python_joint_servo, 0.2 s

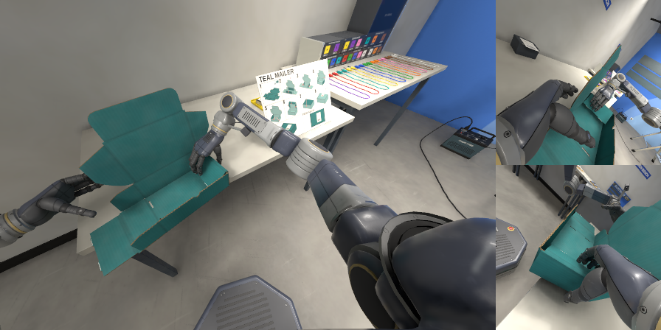R joints 6 76 -61 39 104 -95 -86, 542 16 827, -7 12 -99, -47 87 14, 74, tips 15 3 126, 21 89 126, 4 95 125, -12 90 121, -27 90 108. L joints 86 44 -58 85 119 -82 6, 440 304 920, -5 -97 -23, -99 7 -12, 96, tips 15 12 123, 21 -106 124, 4 -106 125, -13 -107 121, -28 -103 103. Torso joints 435. Base. Camera 110 -18 1295, 65 -17 -74, -25 -97 0
right.servo_j([0.101, 1.328, -1.064, 0.684, 1.814, -1.653, -1.501])
right.gripper.move(0.074)
right.move_thumb(0.015, 0.003, 0.126)
right.move_index(0.021, 0.089, 0.126)
right.move_middle(0.004, 0.095, 0.125)
right.move_ring(-0.012, 0.090, 0.121)
right.move_little(-0.027, 0.090, 0.108)
left.servo_j([1.508, 0.772, -1.005, 1.484, 2.076, -1.439, 0.097])
left.gripper.move(0.096)
left.move_thumb(0.015, 0.012, 0.123)
left.move_index(0.021, -0.106, 0.124)
left.move_middle(0.004, -0.106, 0.125)
left.move_ring(-0.013, -0.107, 0.121)
left.move_little(-0.028, -0.103, 0.103)
torso.move(0.435)
base.move(0.000, 0.000, 0.000)

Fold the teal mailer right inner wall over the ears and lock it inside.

right.servo_j([0.105, 1.327, -1.064, 0.684, 1.812, -1.655, -1.504])
right.gripper.move(0.073)
right.move_thumb(0.015, 0.002, 0.126)
right.move_index(0.021, 0.087, 0.126)
right.move_middle(0.004, 0.094, 0.125)
right.move_ring(-0.012, 0.088, 0.121)
left.move_middle(0.004, -0.105, 0.125)
left.move_ring(-0.013, -0.106, 0.121)
left.move_little(-0.028, -0.105, 0.102)
